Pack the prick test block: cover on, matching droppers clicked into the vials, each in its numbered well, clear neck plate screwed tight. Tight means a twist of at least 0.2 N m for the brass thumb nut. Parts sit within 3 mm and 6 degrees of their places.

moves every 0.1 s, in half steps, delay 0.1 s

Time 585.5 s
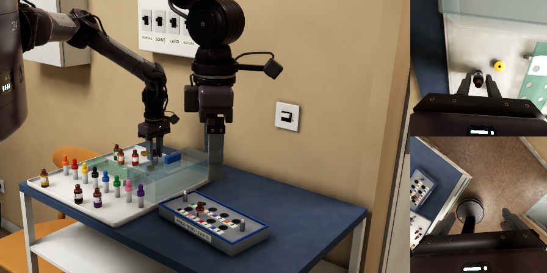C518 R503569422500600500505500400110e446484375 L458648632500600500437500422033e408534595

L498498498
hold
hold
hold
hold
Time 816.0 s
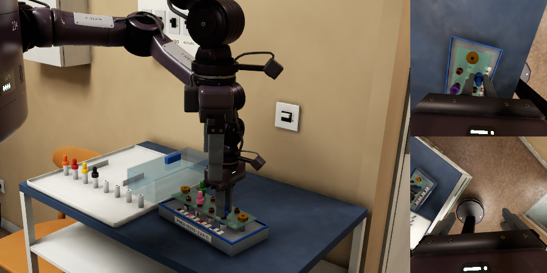C518 R503569422500600500505500400110e445483376 L513638512500600500439500421020e459533549

hold
L496508501
L496500501
L496494501
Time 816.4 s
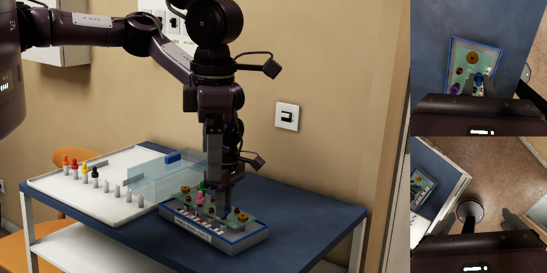C518 R503570422500600500505500400110e445483376 L513638511500600500439500421020e459533549

L494490501
L494490501
hold
hold
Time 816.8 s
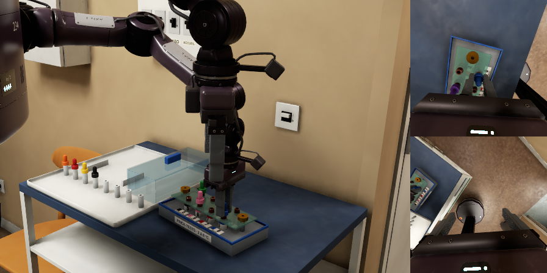C518 R503570422500600500505500400110e445483376 L513637512500600500439500421020e459532550

hold
L496494501
L496498501500500500512
hold
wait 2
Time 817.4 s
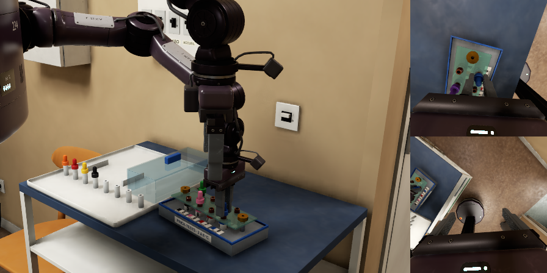C518 R503569422500600500505500400110e445483376 L513637512500600500439500421025e459532550

hold
hold
hold
hold
L496480501e503486495
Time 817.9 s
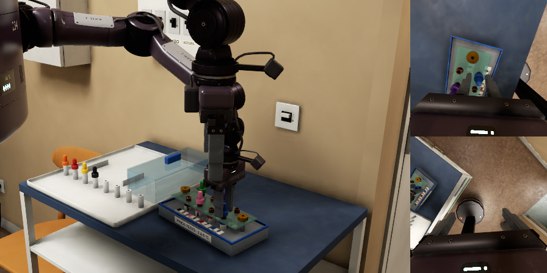C518 R503569422500600500505500400110e445483376 L513637512500600500439500421032e459532550

L496460501
L493450504
L480452511
L459458530
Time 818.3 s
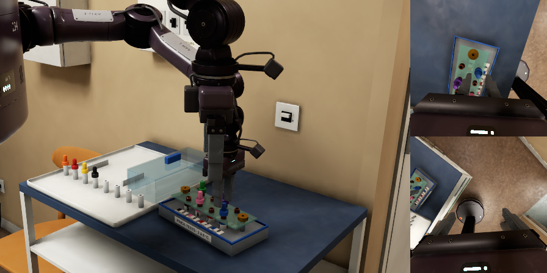C518 R503569422500600500505500400110e445483376 L511628513500600500439500421032e457526554

L437468549
L421478561
L414486564e445484576
L412492565e441488568
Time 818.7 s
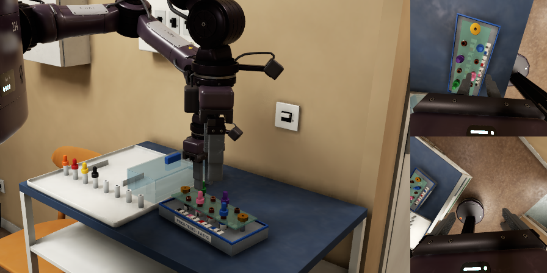C518 R503569422500600500505500400110e445483376 L496623525501600500439500421032e446522571

L414496562500502502500e437494565
L414498562
L415498562
L414502562
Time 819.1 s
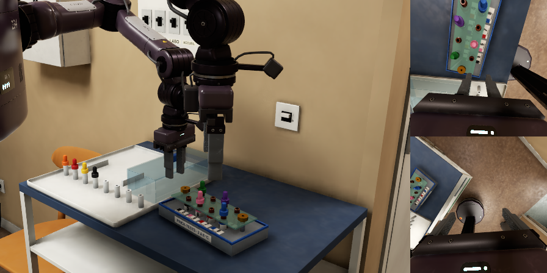C518 R503569422500600500505500400110e445483376 L477622539500600500438500421032e429522586

L412504563
L412504563
L414504562500502500500
L415506562
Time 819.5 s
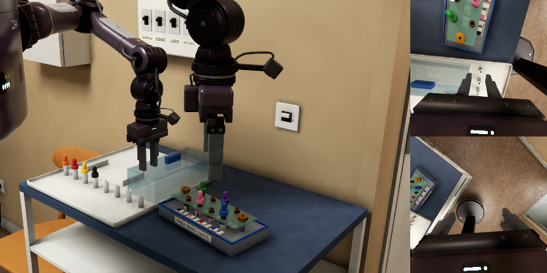C518 R503569423500600500505500400110e445483376 L455624554500600500438500422032e405525596

L415508560
L413512560
L415512560
L415514562
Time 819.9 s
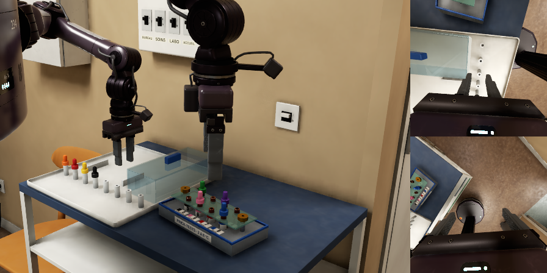C518 R503569423500600500505500400110e446483376 L439626566500600500437500422032e377530597

L415516560
L424518554
L436518545502502500500
L452516533
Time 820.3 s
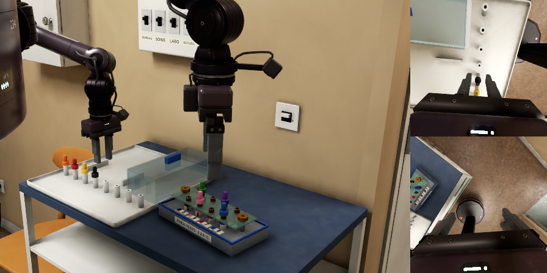C518 R503569423500600500505500400110e446483376 L421631579500600500437500422032e356531590

L468514522
L482512512
L489510507
L492506502
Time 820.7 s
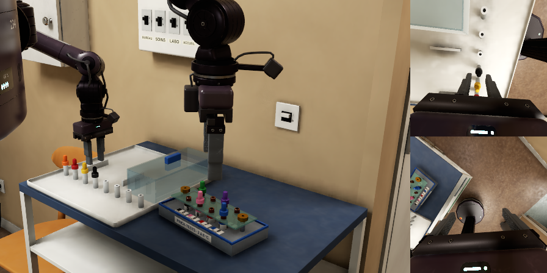C518 R503569422500600500505500400110e446483376 L418633582500600500437500423032e352530588

L494504499
L496502499500500500500
hold
hold
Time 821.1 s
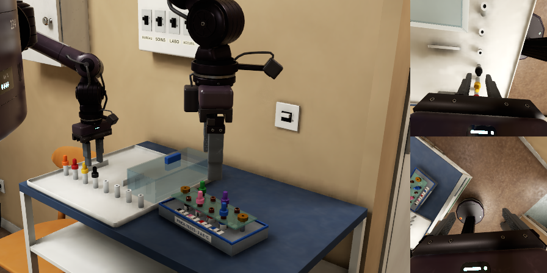C518 R503569423500600500505500400110e446483376 L417634583500600500437500423032e352530588

hold
hold
L501498496
L501498494
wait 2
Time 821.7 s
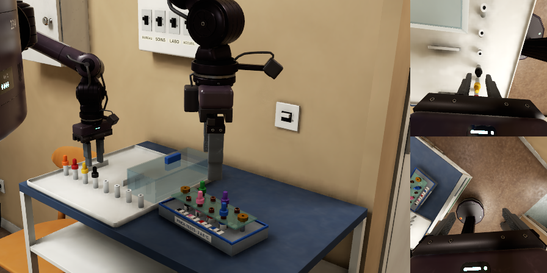C518 R503569423500600500505500400110e446483376 L418634582500600500437500423032e352530588

hold
L498514498
L498530498
L496538499
L498536498
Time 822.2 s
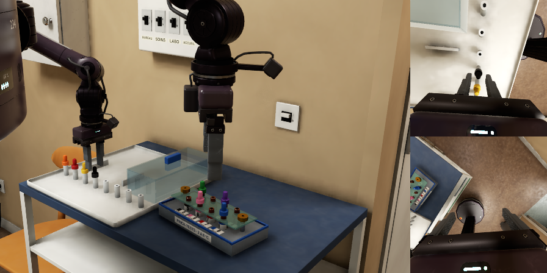C518 R503569422500600500505500400110e446483376 L418639582500600500437500423032e355530590

L498526498e526490515
L498516498e521490512
Le514494507
hold
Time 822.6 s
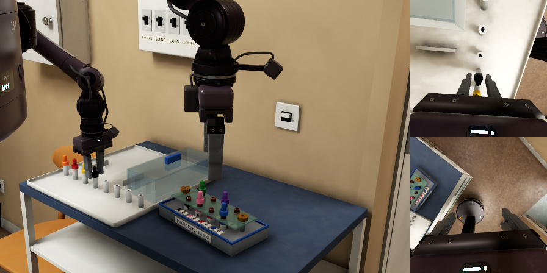C518 R503569423500600500505500400110e445483376 L418644582500600500437500423032e359528592

hold
L498500498500500500468
hold
hold
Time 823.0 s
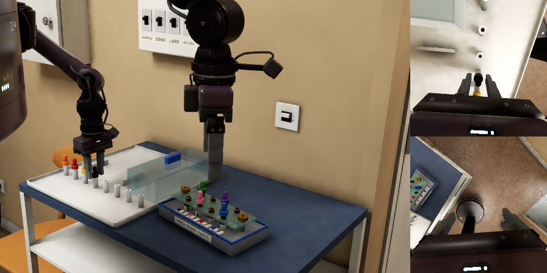C518 R503569422500600500505500400110e445483376 L417644582500600500437500423032e360528592

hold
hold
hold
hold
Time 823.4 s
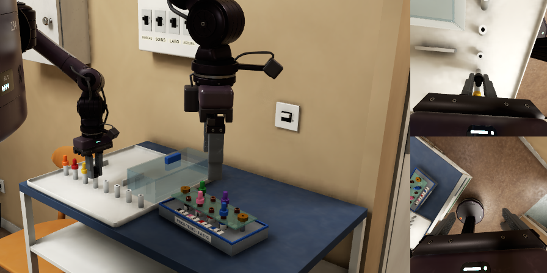C518 R503569422500600500505500400110e445483376 L418644582500600500437500423020e359528592

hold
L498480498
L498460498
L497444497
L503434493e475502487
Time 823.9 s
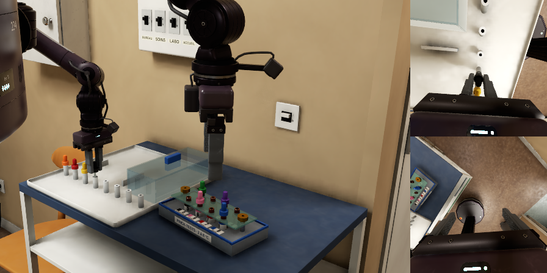C518 R503569423500600500505500400110e445483376 L418635582500600500437500423021e355527590

L521436483
L542442470
L564454457
L579464450
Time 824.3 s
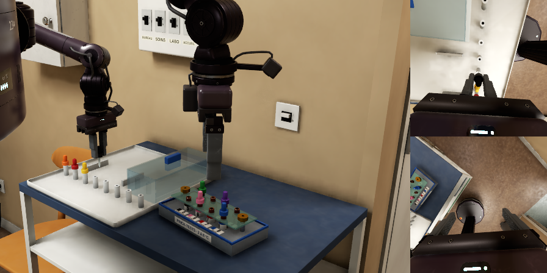C518 R503569422500600500505500400110e446483376 L429623575500600500437500423020e360528592

L582474445
L581482441500498500500
L583486442
L583488440
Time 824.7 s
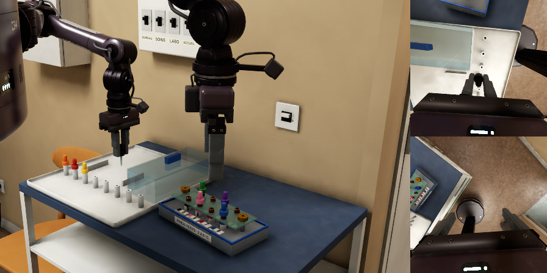C518 R503569423500600500505500400110e445483376 L445620565500600500437500422020e384528598

L583492440
L583494442
L584498444
L584500444500498498500
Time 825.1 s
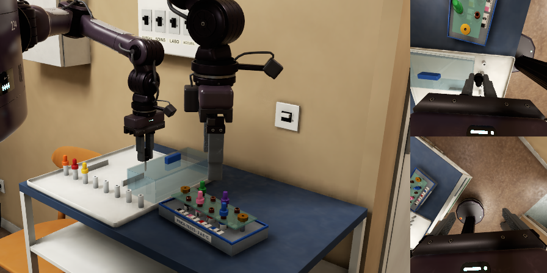C518 R503569422500600500505500400110e445483376 L467619551499600500438500422020e409528595

L583504442e602498461
L582508443e600500451
L571510449e584500453
L556514459e566506457
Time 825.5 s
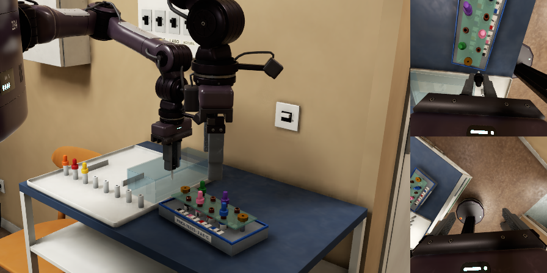C518 R503569422500600500505500400110e445483376 L483621540499600500438500421020e430528586

L543514472
L527512482
L514510489
L505510493
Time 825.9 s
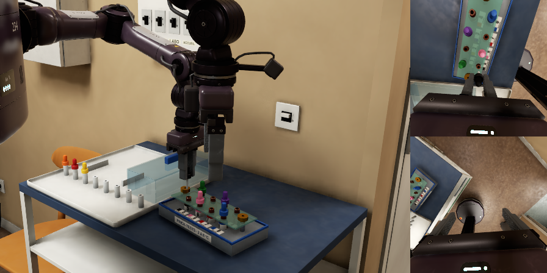C518 R503569422500600500505500400110e445483376 L490625536500600500438500421020e437530581

L502508498
L500504498
hold
hold
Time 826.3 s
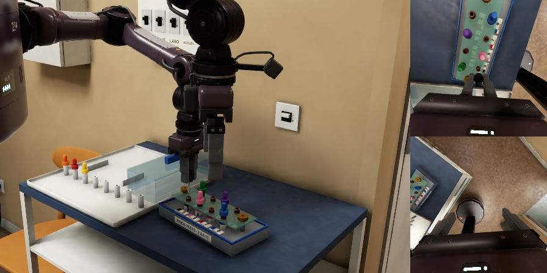C518 R503569422500600500505500400110e445483376 L491626535500600500438500421020e438531580

hold
L498498500500498500500
L498502500
L498514500
L498526500
L498536500
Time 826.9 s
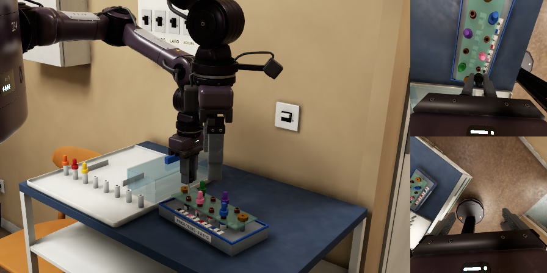C518 R503569422500600500505500400110e445483376 L491628536500600500439500421020e438532579

L498540498
L498536498
L498530498
L496524501
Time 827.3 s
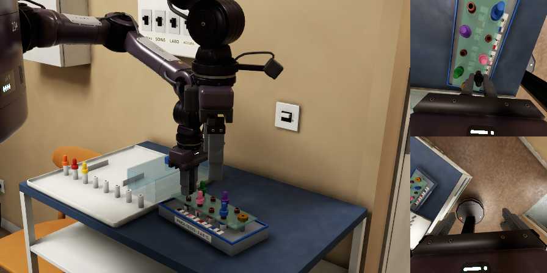C518 R503569422500600500505500400110e445483376 L491637536500600500439500421020e439536578

L496518501
L496516501
hold
L496508501
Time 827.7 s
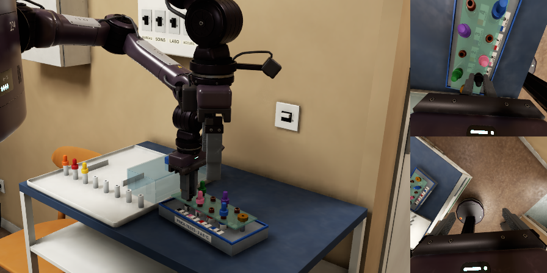C518 R503569422500600500505500400110e445483376 L491638536501600500439501421020e439536578

L496500501
L496494501
L496490501
hold
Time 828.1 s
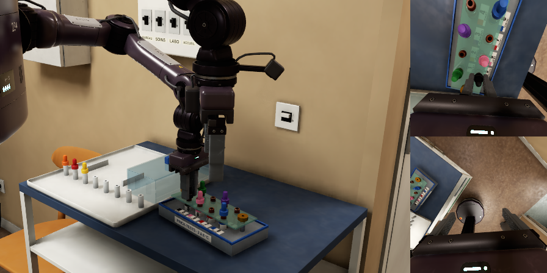C518 R504570422499600500505500400110e445483376 L491638536500600500439500421020e439536578

hold
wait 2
L498494498
L498498498500500500512
hold
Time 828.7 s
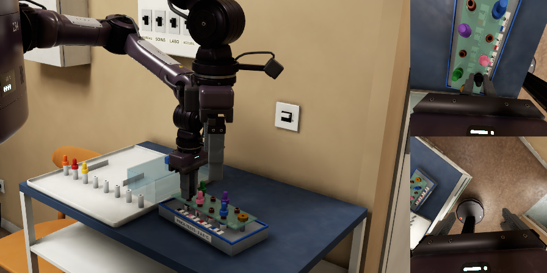C518 R503569422500600500505500400110e445483376 L491638536500600500439500421020e439536578

hold
hold
hold
hold
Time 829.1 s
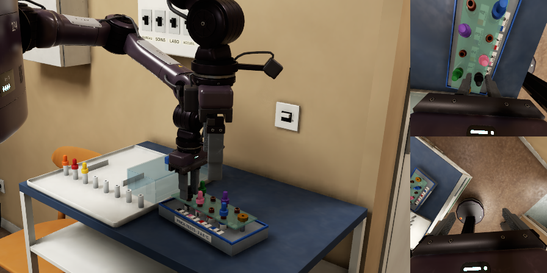C518 R503569422500600500505500400110e445483376 L491638536500600500439500421032e439536578

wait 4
L496500501
hold
hold
hold
L496478499e505486497
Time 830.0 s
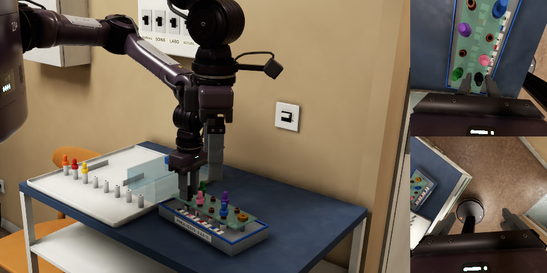C518 R503569422500600500505500400110e445483376 L491638536500600500439500421032e439536578

L496458499
L491448504
L480448511
L455456528
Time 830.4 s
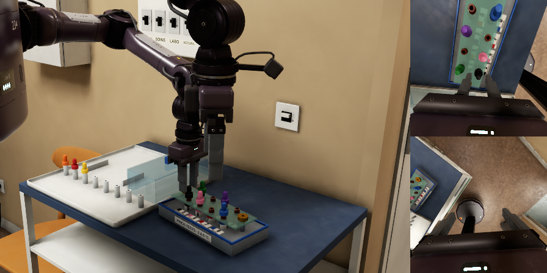C518 R503569422500600500505500400110e445483376 L489629537500600500439500421032e436531581

L430468544
L412480556500502500500
L409486559
L409494559
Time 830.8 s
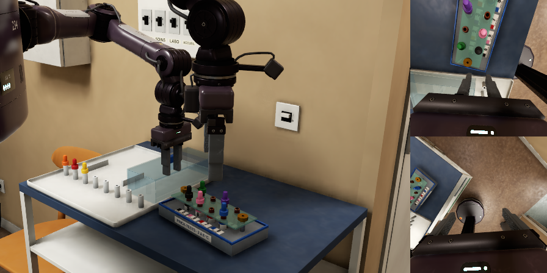C518 R503569422500600500505500400110e445483376 L474623547501600500438500421032e417529592

L408498557
L408500557
L408502557
L408506557500502502500
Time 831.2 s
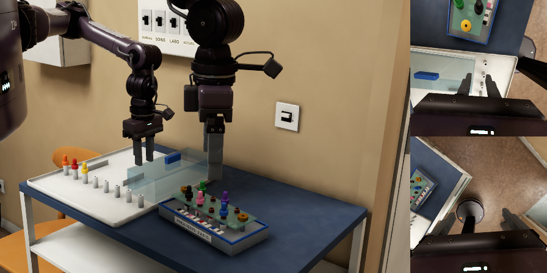C518 R503569422500600500505500400110e445483376 L451623562501600500438500421032e391529598

L408508557e390498492
L408508557e388500484
L408510557e388496478
L408514557e400490467
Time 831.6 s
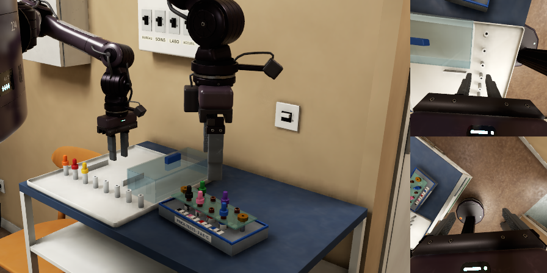C518 R503569423500600500505500400110e445483376 L434625573500600499437500422032e365528594

L410518555e409486461
L419520551e429486465
L430520544e446486469
L446518533e467490479
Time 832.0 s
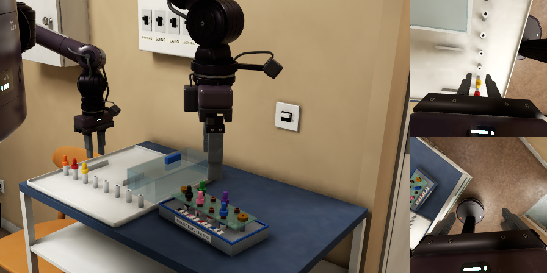C518 R503569422500600500505500400110e446483376 L415629585500600500437500422032e348525586

L464516522502502500500e481496488
L478514513
L489510505
L494508501
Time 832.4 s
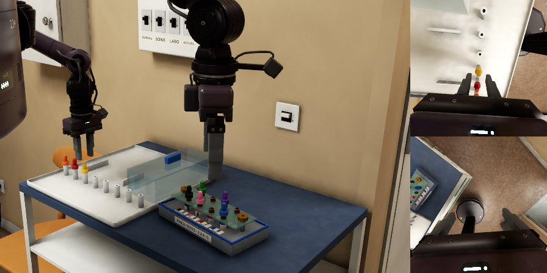C518 R503569423500600500505500400110e446482376 L408633590500600500437500423032e345524584

L496506499
hold
hold
hold
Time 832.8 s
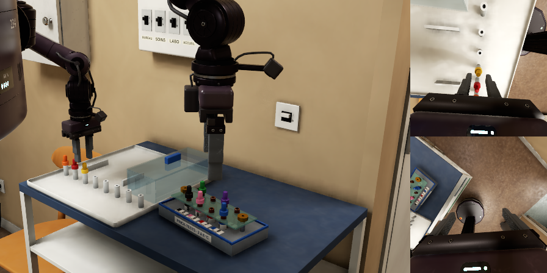C518 R503569423500600500505500400110e446482376 L408634590500600500437500423032e345524584

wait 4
L500514498
L500530498
L500536498
L500536498
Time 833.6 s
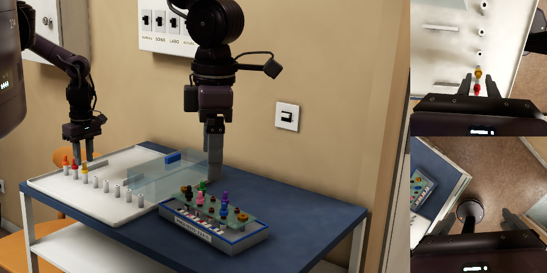C518 R503569422500600500505500400110e446482376 L408639590500600500437500423032e349525586

L498528498
L498516498
L500506498
hold
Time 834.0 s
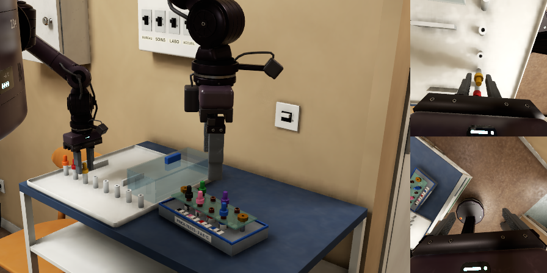C518 R503569423500600500505500400110e446482376 L408644590500600500437500423032e351526588

hold
L498498498500500500468
hold
hold
hold
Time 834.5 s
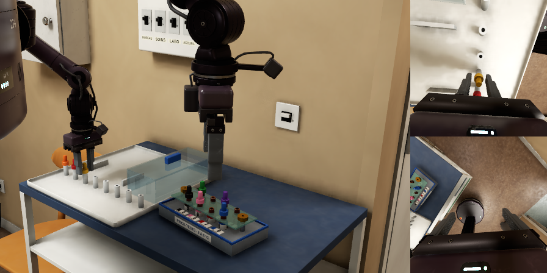C518 R503569423500600500505500400110e446482376 L408644590500600500437500423030e351526588

hold
hold
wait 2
L498478498e488502492
L498458498e479498488
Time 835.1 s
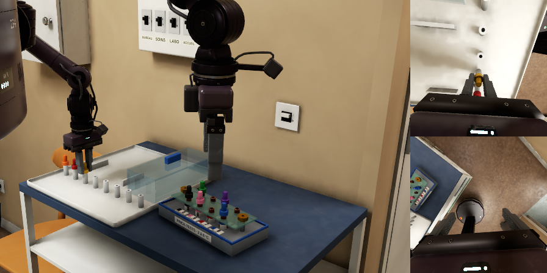C518 R503569423500600500505500400110e446483376 L408643590500600500437500423020e350526587

L499444496e476492483
L503438495
L523440485
L549448471
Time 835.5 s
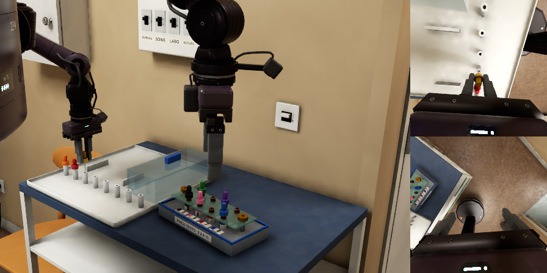C518 R503569422500600500505500400110e445483376 L409631589500600500437500422020e346524584

L572458457
L585466450e575520543
L589470447e592520543
L591474447e601516539
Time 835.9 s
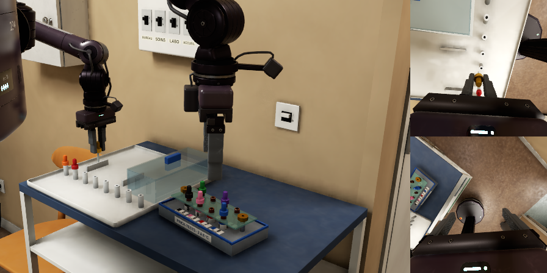C518 R503569423500600500505500400110e446483376 L426623580500600500437500423020e361527592

L588478445
L589480447
L591482447500502498500
L592484445
